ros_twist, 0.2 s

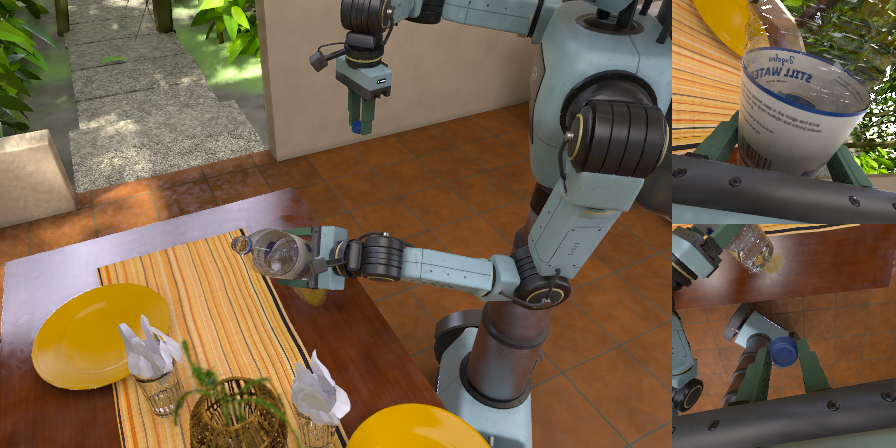R 407 58 387, 1 1 -100, 73 -68 0, 30. L 501 250 185, 91 -17 -37, 14 -73 67, 83. Camera 232 898 853, 20 -74 -64, -97 -26 0

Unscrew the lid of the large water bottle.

right_twist: {linear: {x: 0.000, y: 0.000, z: 0.000}, angular: {x: 0.00, y: 0.00, z: 0.00}}
right_gripper: {position: 0.024}
left_twist: {linear: {x: 0.022, y: 0.108, z: 0.007}, angular: {x: -0.49, y: 0.23, z: 0.46}}
left_gripper: {position: 0.081}
